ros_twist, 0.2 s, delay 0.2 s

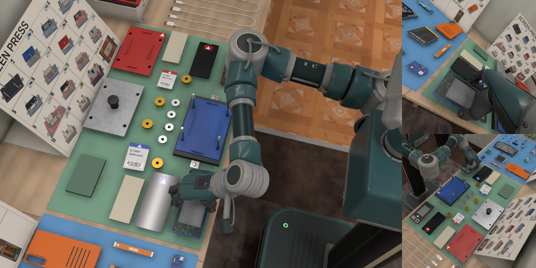R 442 137 40, 1 -1 -100, 100 0 1, 69, tips 15 5 125, 24 88 126, 6 88 125, -9 41 58, -21 41 53. Base. Camera 351 498 1051, 11 -48 -87, -97 -26 2

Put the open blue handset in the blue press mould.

twist: {linear: {x: 0.015, y: -0.124, z: 0.116}, angular: {x: -0.03, y: -0.01, z: 0.00}}
gripper: {position: 0.054}
thumb: {thumb_x: 0.000, thumb_y: 0.000, thumb_z: 0.000}
index: {index_x: 0.000, index_y: 0.000, index_z: 0.000}
middle: {middle_x: 0.000, middle_y: 0.000, middle_z: 0.000}
ring: {ring_x: 0.000, ring_y: 0.000, ring_z: 0.000}
little: {little_x: 0.000, little_y: 0.000, little_z: 0.000}
cmd_vel: {linear: {x: 0.000, y: 0.000}, angular: {z: 0.00}}
